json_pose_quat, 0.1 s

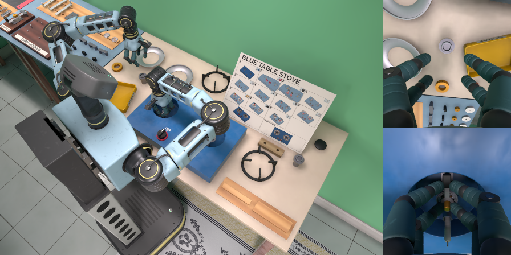R 337 69 57, 0 0 -100, -18 98 0, 6, tips 18 -11 131, 19 11 132, -19 11 131, -19 -11 132. L 402 308 166, 0 0 -100, -95 -31 0, 45, tips 19 31 131, 19 -30 131, -19 -30 131, -19 30 131. Base. Camera -67 -586 1120, 34 40 -85, 72 -69 -3
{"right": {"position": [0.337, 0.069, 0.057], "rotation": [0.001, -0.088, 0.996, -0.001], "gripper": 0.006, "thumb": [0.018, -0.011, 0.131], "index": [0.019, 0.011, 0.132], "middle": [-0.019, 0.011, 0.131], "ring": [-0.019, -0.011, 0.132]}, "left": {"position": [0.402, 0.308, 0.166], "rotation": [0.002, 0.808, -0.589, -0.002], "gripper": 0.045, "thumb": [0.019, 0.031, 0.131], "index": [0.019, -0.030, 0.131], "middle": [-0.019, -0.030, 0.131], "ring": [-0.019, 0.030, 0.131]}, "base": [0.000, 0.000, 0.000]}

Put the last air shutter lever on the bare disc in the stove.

{"right": {"position": [0.337, 0.070, 0.056], "rotation": [-0.001, -0.090, 0.996, 0.000], "gripper": 0.000, "thumb": [0.018, -0.002, 0.128], "index": [0.019, -0.005, 0.124], "middle": [-0.019, -0.001, 0.126], "ring": [-0.019, 0.004, 0.126]}, "left": {"position": [0.403, 0.308, 0.162], "gripper": 0.044, "thumb": [0.019, 0.030, 0.131], "index": [0.019, -0.028, 0.131], "middle": [-0.019, -0.029, 0.131]}}
